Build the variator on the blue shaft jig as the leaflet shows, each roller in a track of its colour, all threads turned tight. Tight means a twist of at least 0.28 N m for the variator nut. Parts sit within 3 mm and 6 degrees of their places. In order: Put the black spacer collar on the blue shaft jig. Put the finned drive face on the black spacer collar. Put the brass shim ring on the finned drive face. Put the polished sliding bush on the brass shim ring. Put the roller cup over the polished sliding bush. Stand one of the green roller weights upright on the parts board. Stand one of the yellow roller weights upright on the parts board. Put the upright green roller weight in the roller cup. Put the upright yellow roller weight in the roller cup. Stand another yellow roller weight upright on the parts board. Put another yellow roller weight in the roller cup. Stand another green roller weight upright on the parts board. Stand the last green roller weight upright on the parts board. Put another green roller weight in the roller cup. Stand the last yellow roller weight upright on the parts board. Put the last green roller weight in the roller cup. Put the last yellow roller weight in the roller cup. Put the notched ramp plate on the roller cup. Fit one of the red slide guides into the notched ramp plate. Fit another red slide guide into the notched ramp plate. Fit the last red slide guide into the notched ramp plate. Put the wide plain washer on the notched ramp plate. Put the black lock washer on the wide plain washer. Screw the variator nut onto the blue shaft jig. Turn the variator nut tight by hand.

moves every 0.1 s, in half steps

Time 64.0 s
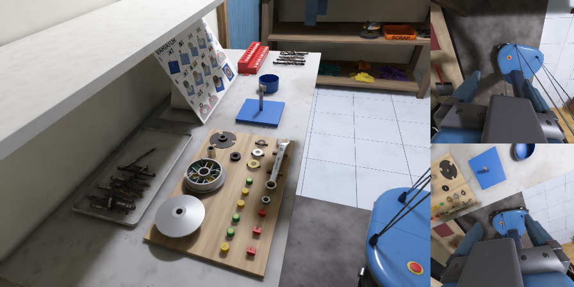C539 R566554454500600500553500585094e643519449 L617573364500600500553500585094e691530339

hold
R508508498 L495502511
R524524497 L487508530
R542544494 L475516553
R559562491 L464524572
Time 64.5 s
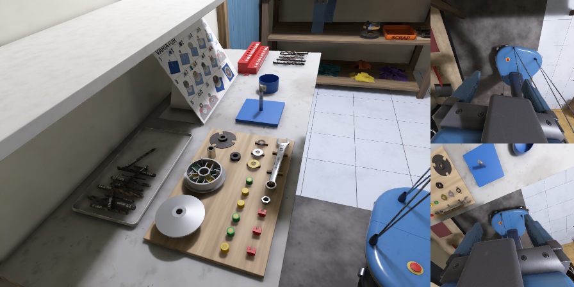C539 R573561453500600500553500585094e648523448 L613576372500600500553500585094e684533335

R569572490 L460526586
R572576490 L459528591
R570574491 L459526588
R568570492 L459524583
R555556493 L468520567
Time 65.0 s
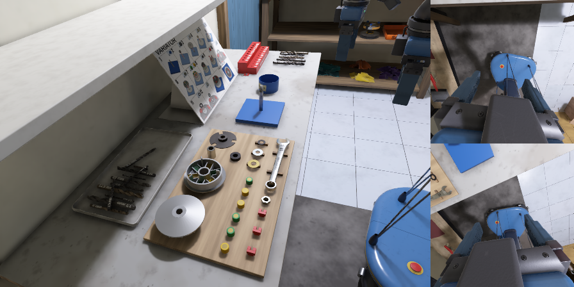C539 R592581450500600500553500585094e669536447 L601583396500600500553500585094e660541342

R537538495 L480514544
R518518498 L490506522
R507506497 L496502507
hold
hold
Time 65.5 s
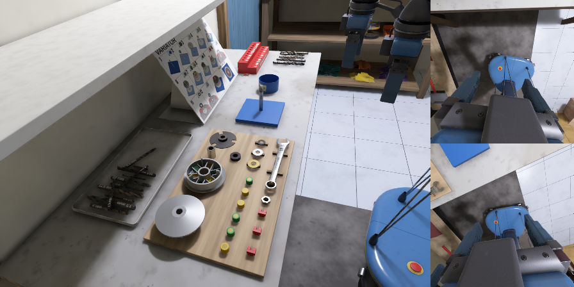C539 R595585450500600500553500585094e674538446 L599585400500600500553500585094e655542345

hold
B501502501
B505509503
B510518506
B515527509
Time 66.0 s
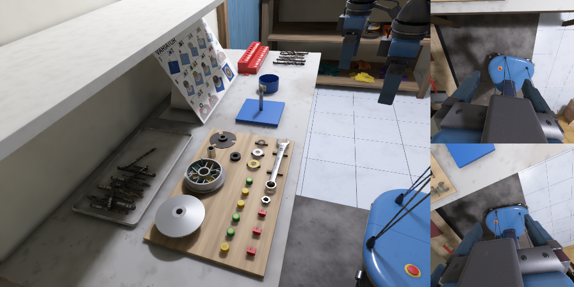C539 R591584446499600500552501585094e670538444 L595584397499600500552501585094e652542343

B519534512
B523542515
B525548517
B527552518
B529555519
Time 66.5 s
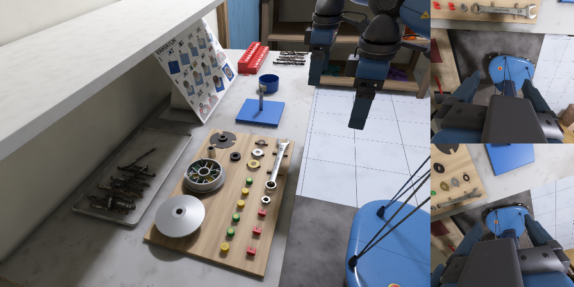C539 R561585425500600500547500588094e644538429 L569585375500600500547500588094e632542327

B531558520
B532559521
B532559521
B531557520
B529554519
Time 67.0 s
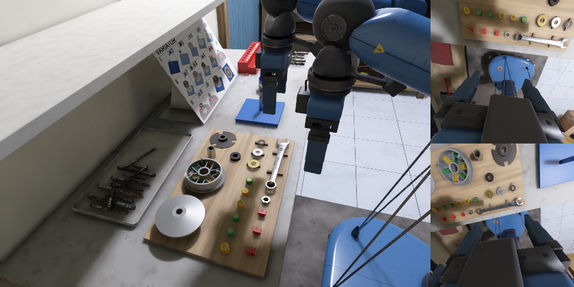C539 R527585396500600500540500592094e609538406 L539585347500600500540500592094e605542304

B526550518
B524545516
B521538514
B517531511
B512523508
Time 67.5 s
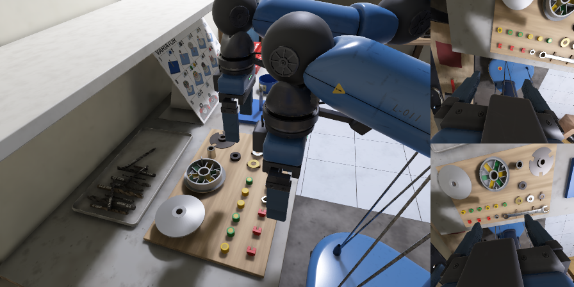C539 R506585374500600500535500594094e585538388 L520585326500600500535500594094e587542286

B508515505
hold
hold
hold
hold
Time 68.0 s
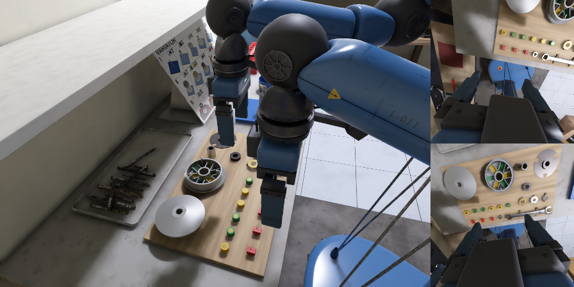C539 R504584372500600500534500594094e582538385 L519584324500600500534500594094e585542283

hold
hold
hold
hold
hold
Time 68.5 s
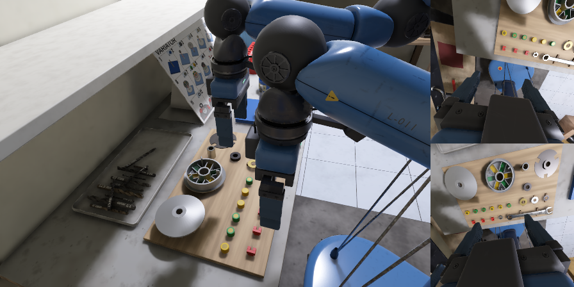C539 R504585372500600500534500594094e582538385 L518585324500600500534500594094e585542282

hold
R502502501 L502502501
R500514500e500516500 L500516500e500516500
R498532499e500534500 L498532499e500534500
R498546499e500542500 L498544499e500542500
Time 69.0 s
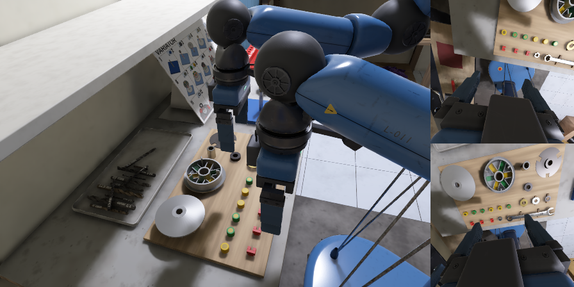C539 R504590372500600500534500594094e582541385 L518590324500600500534500594094e585546282

R500552500e500542500 L500550500e501540498
R500548500e502542501 L502548501e501540498
R500540500e500542500 L500540500e500540500
R500538500e500540500 L500538500e500540500
R500532500e500540500 L500534500e500540500
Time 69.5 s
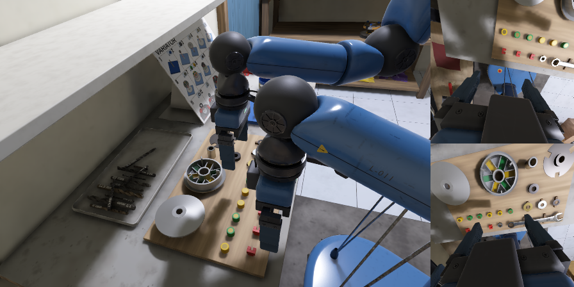C539 R504602372500600500534500594094e582553385 L518602324500600500534500594094e585557282

R500518500e498534499 L500520500e497534501
L500504500
hold
hold
hold
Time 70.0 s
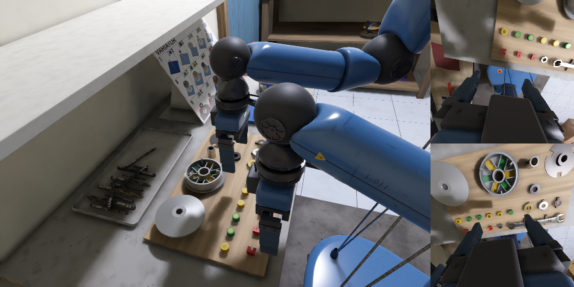C539 R504603372500600500534500594094e582557385 L518603324500600500534500594094e585561283

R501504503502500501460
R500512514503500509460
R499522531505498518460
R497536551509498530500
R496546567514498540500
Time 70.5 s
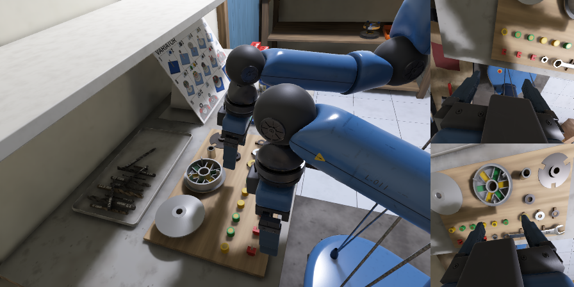C539 R503610380483598505533501594075e590559387 L518604324500600500534500594094e585561283

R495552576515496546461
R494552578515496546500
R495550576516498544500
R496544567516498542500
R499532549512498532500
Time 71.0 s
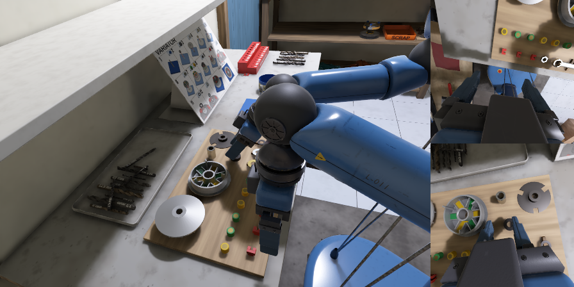C539 R502623400447583517530500595043e611562390 L518604324500600500534500594094e585561283

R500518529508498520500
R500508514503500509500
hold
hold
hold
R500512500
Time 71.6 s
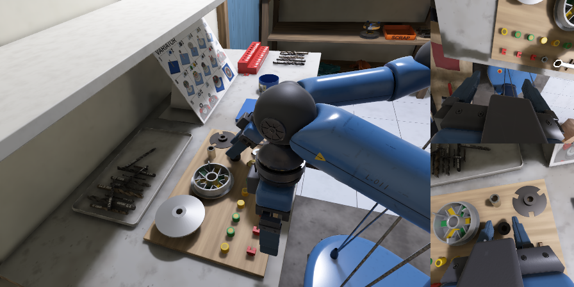C539 R502624403441579518530500595043e614562390 L518604324500600500534500594094e585561283

R500522500
R497524501
R499520502
R500512500
hold
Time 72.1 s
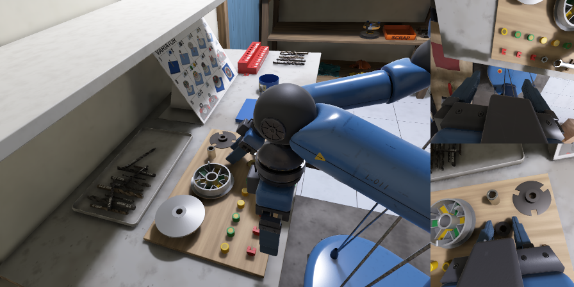C539 R501630403441579518530500595043e613562390 L518604324500600500534500594094e585561283

hold
hold
R500500500500500500484 L500500500500500500460
L500500500500500500460
L500500500500500500460
hold
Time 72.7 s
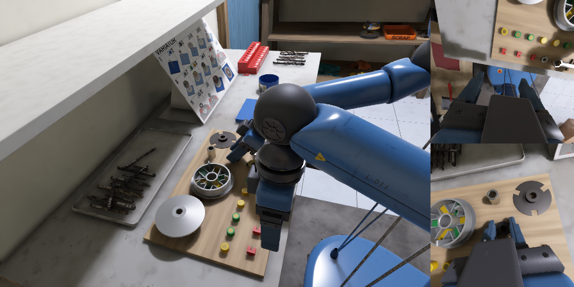C539 R501630403441579518530500595031e613562390 L518604324500600500534500594071e585561283

L500500500500500500472
hold
R500500500500500500494
hold
R503490507 L493500500500506500500
R510474521 L482504502501516498500
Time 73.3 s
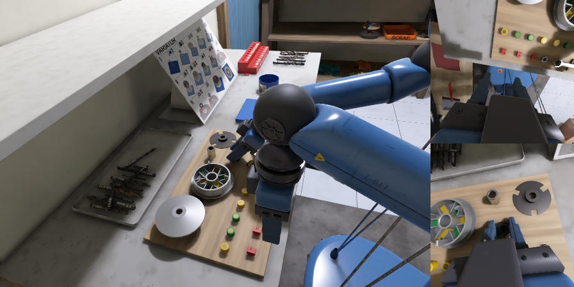C539 R502629403441579518530500595031e613562390 L518604324500600500536500593051e584561283

R517462543 L461510505504532498500
R529456565 L438516510506552499500
R535452581 L423520511507566500500
R538452585 L417520513507570500500
R538452585 L416520511507570500500
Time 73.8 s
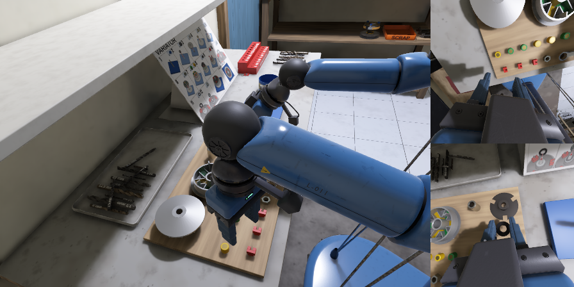C539 R509617421441579518530501596031e620562388 L501608327503600505576495565051e571562291

R538452585 L416522511508572503500
R538452585 L416522511509572504500
R538454585 L416520511509572504500
R536452586 L416520511509572504500
R536452586 L416522511511572505500
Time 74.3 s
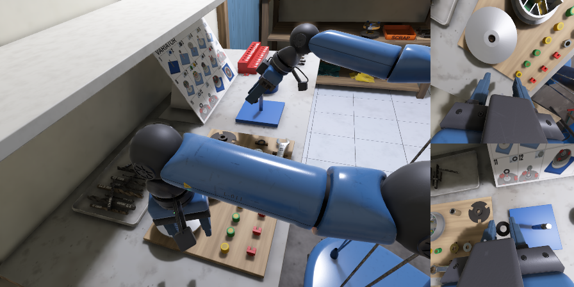C539 R520604444441579518530500596031e618562385 L477615330506599511600493502051e549558297

R536458586 L420520512510568507500
R538468585 L430516509510560507500
R531490569 L448512506508546506500
R518522538 L469508503505528503500
R507532514 L486504503502512504500
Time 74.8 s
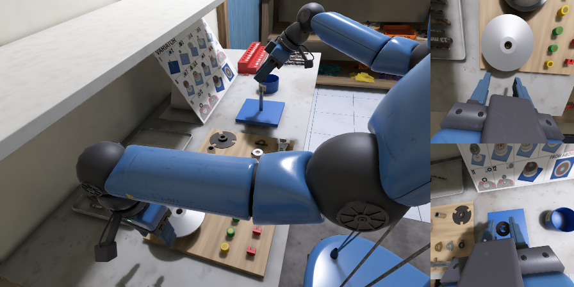C539 R528600463441579518530500596031e612562390 L461619332509598515589499454051e532551301

R503518502 L494500501501504503500
hold
hold
hold
R498506499
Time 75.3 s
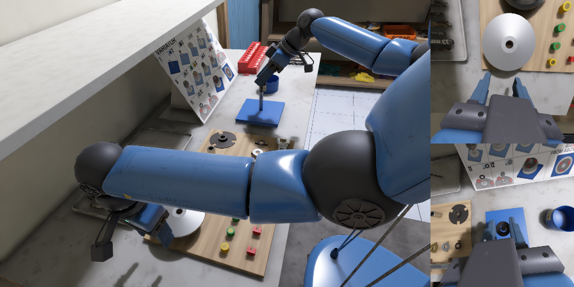C539 R528602463441579518530500595031e612562390 L460619332508599515588500453051e531550301

R499514497
R499522497
R500526500
R500524500
R500524500
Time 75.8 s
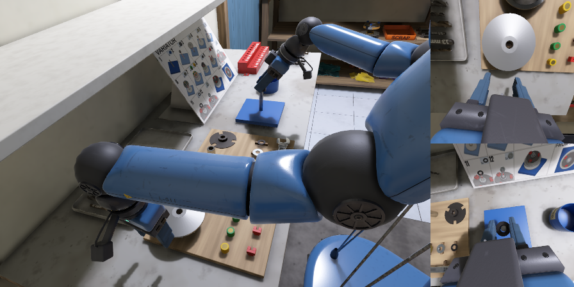C539 R528608463441579518530500595031e612562390 L460619332508599515588500453051e531550301

R501538498
R501554498
R501568498
R501572498
R501556498
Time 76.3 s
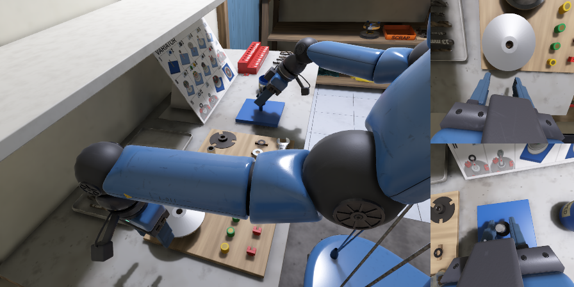C539 R528621463441579519530500595031e611562391 L460619332508599515588500453051e531550301

R501534498
R501514498
hold
R501500498
hold
R501500498500500500519
hold
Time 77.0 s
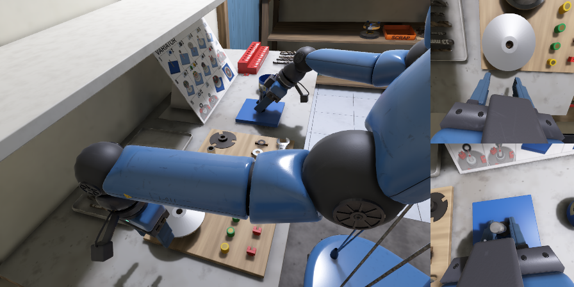C539 R528628463441579519530500595031e611562391 L460619332508599515588500453051e531550301

hold
hold
hold
hold
R502496501
R514478497
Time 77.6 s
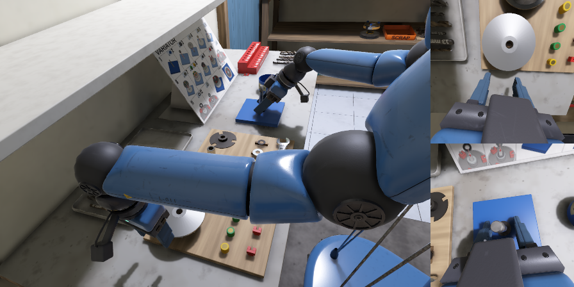C539 R528628463441579519530500595050e611562391 L460619332508599515588500453051e531550301

R527456492500498500500
R532430488502492497500 L501498498
R525412488506486492500
R505412477508478484500
R485424461510470481500
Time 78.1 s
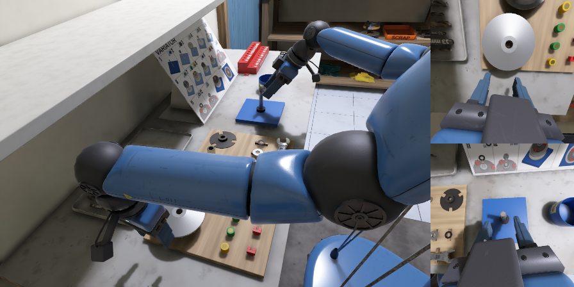C539 R534609459445582516520494598050e615562386 L460619332508599515588500453051e532550301

R463456440510468481500
R449488421508468481500
R446506411507468483500
R444510410505470484500
R444512410505470484500
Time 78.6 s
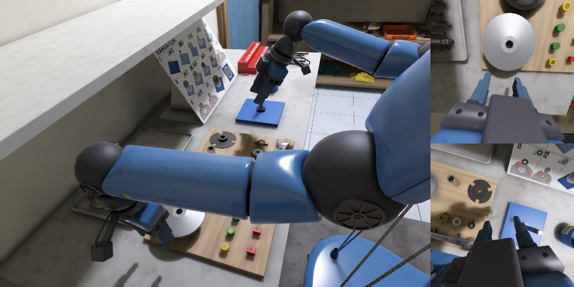C539 R522605438456590508489485598050e613562389 L460619332508599515588500453051e532550301

R446512411504470486500
R446512411503470488500
R447512410503470488500
R447510410502470487500
R446510411501470488500
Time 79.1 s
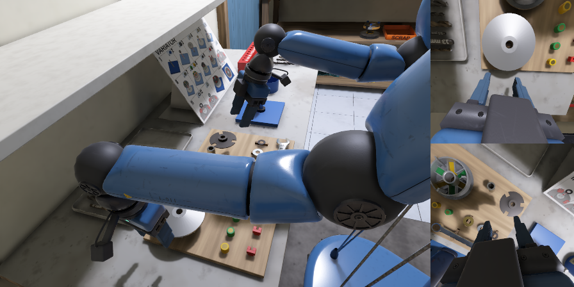C539 R507608414467594501460485590050e603562392 L460619332508599515588500453051e532550301

R446512411501468488500
R446512411501468488500
R446510411499468490500
R446510411498468489500
R446510411497468491500
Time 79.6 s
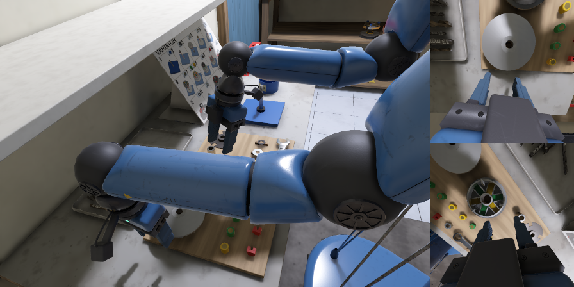C539 R494611392477597495436489576050e584558391 L460619332508599515588500453051e532550301

R447508410497468491500
R446510411497470491500
R448512415496470492500
R463520437496472495500
R478528461496478495500
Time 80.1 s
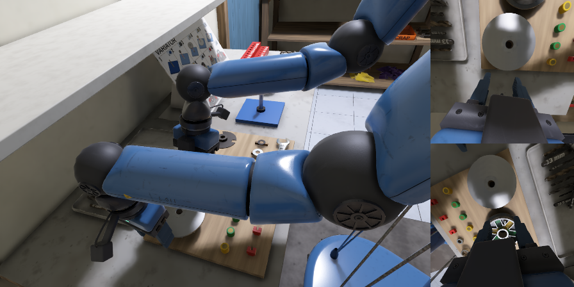C539 R479616367490599487414498552050e563548384 L460619332508599515588500453051e532550301

R492520483497488498500
hold
hold
hold
R504508498500506500500 L498508503500506500500
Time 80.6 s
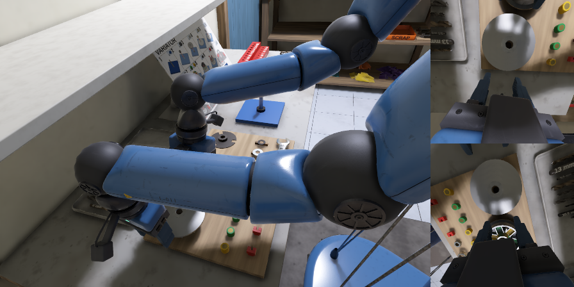C539 R478618364491598485412500547050e561546383 L460619332508599515588500453051e532550301

R508518496500512500500 L497518505500512500500
R508524496500512500500 L498522506500512500500
R505522496500510500500 L498520506500508500500
R504518498 L499520504500504500500
R501516498 L499518502
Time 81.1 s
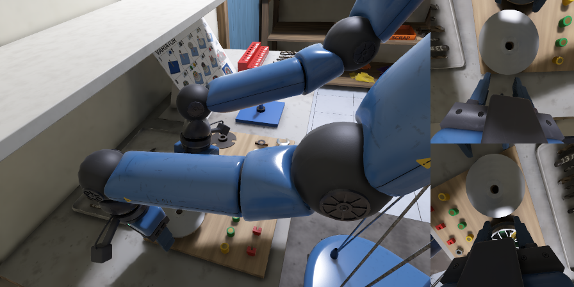C539 R479624363490598485416500555050e562547383 L460625333510598514584500446051e529548303

R500516500 L500516500
R498514499 L502514501
R498510496 L504508505
R495502489 L504502508
R495500489 L506500509
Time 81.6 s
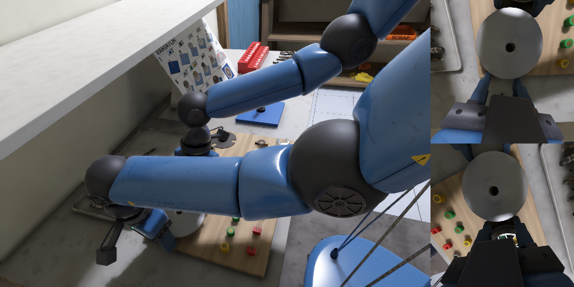C539 R478627362490598485416500554050e560545382 L460628334510598514584500446051e528548303

R494498491 L506498509
R496498492 L506498509
R494498491 L506500509
L506500509
R494496491 L506498509
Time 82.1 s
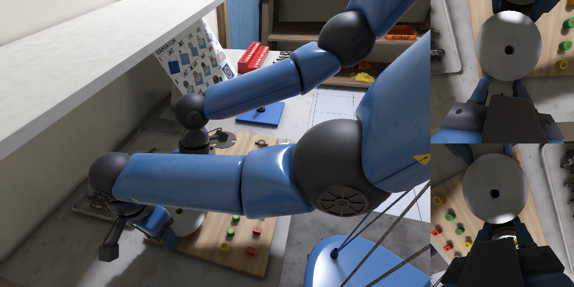C539 R478627362491599486416500554050e558544382 L461627335509599513584500445051e529548303

R494486491 L506490509
R494472491 L508478510
R497456493 L511462512
R502446501498498503500 L517452518503498499500
R513446523498492503500 L533454536503490499500
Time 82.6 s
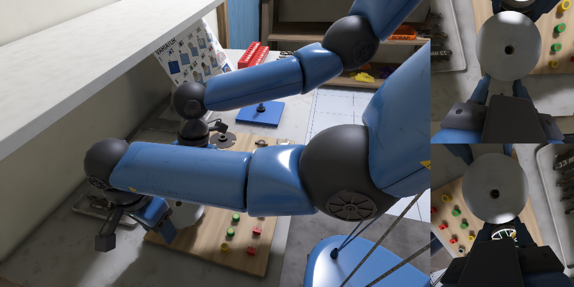C539 R479620363491599487416500554050e561547382 L461620336508599513584500446051e532550303

R525454545496484502500 L552460556504484498500
R532462557496482502500 L561466567504480498500
R535464559496482502500 L564466571502480497500
R536464558497480501500 L564466571502480497500
R533466555497482501500 L560468569504482498500
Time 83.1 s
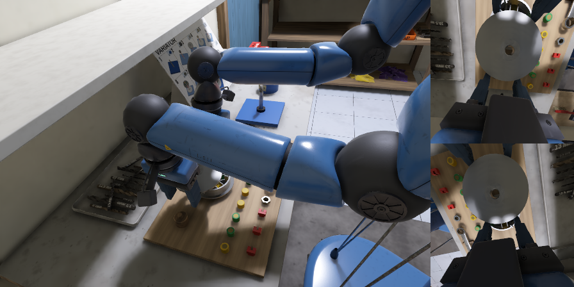C539 R488610380494599486408500539051e572553389 L475610351506599514592500461051e543555305

R527472542497486501500 L551474557506484499500
R518480527496490502500 L538480544504488498500
R508488510496494502500 L522488529
hold
hold
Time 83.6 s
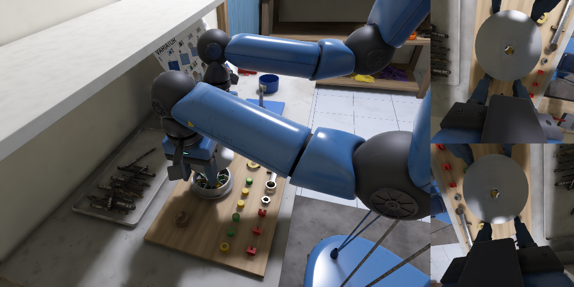C539 R493606389495599485405500531050e575555392 L483606358505599515595500469051e547556306

hold
hold
B500499499
B500497498
B501495497
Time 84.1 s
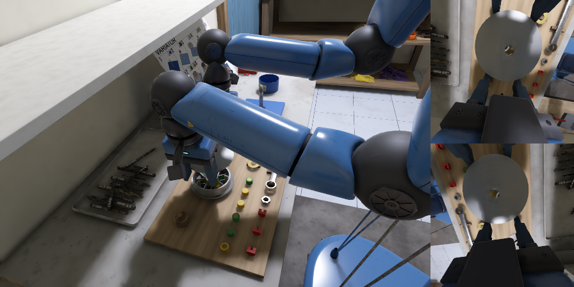C539 R493606389495599485405500531050e576555393 L483606359505599515595500468051e547556307

B501494496
B501493495
B500492495
B500491494
B501490494
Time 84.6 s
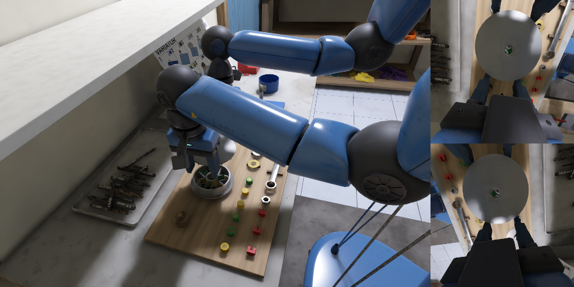C539 R495606395495599485406500533050e578555397 L485607365506599515594500467051e548556312

B501490493
B501490493
B501490493
B501490494
B500491495
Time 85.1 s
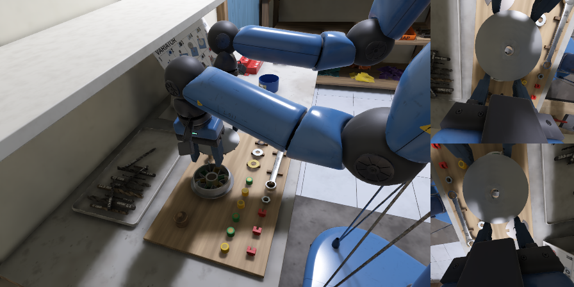C539 R498606404494599485407500536050e581555404 L487606374506599515593500464051e549556319

B500492495
B500494495
B501495496
B501496498
B500497499
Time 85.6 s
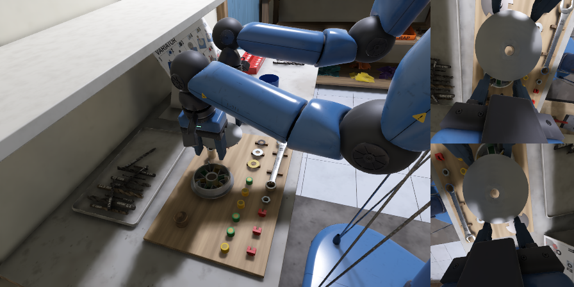C539 R501606409494599485407500537050e583555408 L489606379506599515593500463051e549556324

hold
B500499499
B501498498
B501496497
B500495496
